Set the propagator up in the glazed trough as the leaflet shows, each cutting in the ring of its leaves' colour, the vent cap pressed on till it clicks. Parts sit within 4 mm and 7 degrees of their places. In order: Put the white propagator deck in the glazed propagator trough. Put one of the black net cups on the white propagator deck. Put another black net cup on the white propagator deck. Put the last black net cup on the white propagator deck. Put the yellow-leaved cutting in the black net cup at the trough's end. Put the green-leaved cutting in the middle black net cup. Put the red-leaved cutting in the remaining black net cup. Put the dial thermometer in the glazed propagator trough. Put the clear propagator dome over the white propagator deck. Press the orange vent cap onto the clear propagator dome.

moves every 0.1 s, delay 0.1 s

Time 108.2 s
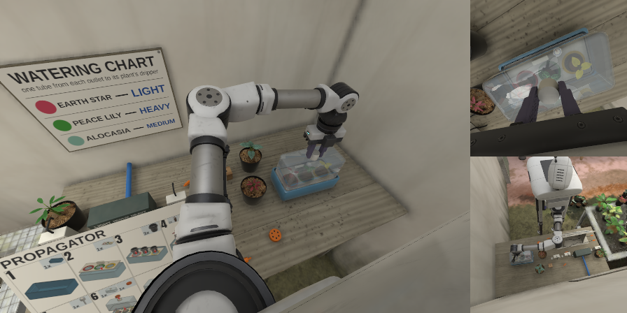C548 R569626359501600500599499512033e483559332

R500506500
hold
hold
hold
R500501500500500499513
hold
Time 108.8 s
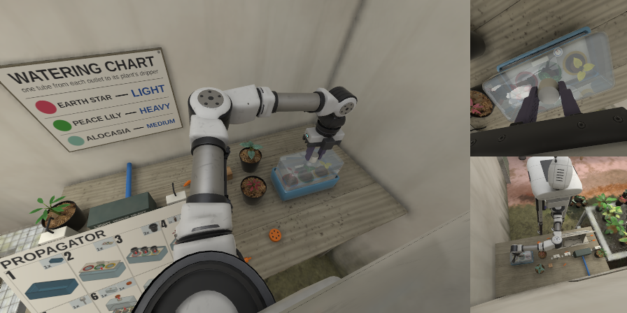C548 R569628359500600500599500512033e483560332

hold
hold
hold
hold
hold
hold
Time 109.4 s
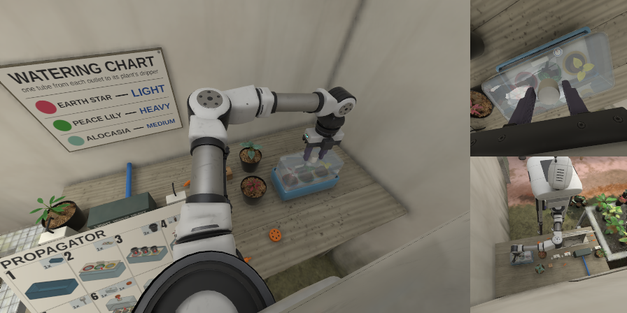C548 R569629359501600500599499512046e483560332

R500491500
R500481500
R499473498
R497470494500500500513
R490479484
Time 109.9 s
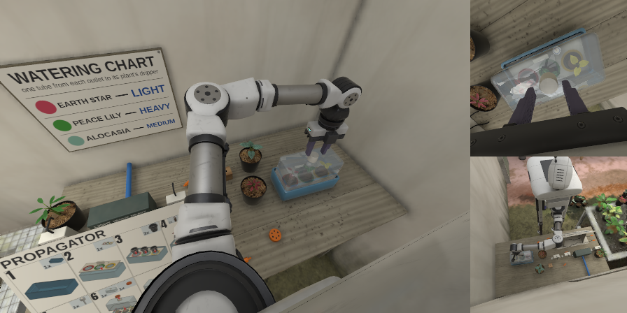C548 R569620359501600500599499512046e482557331

R481492473500500501500
R475506463
R473516458
R472523458
R472527459
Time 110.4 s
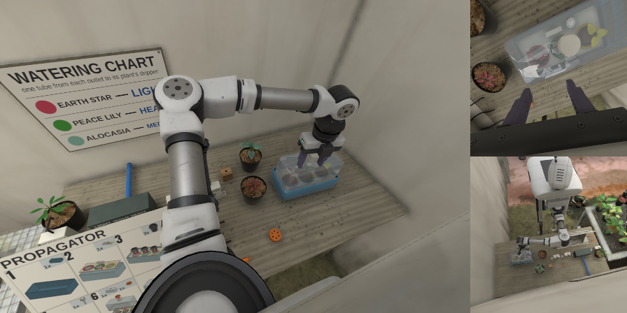C548 R558620341501600501599499512059e470552328

R473531460e474509494
R474533461e478511495
R476534463e481511496
R477536464500500501500e485511497
R477538465e488513498
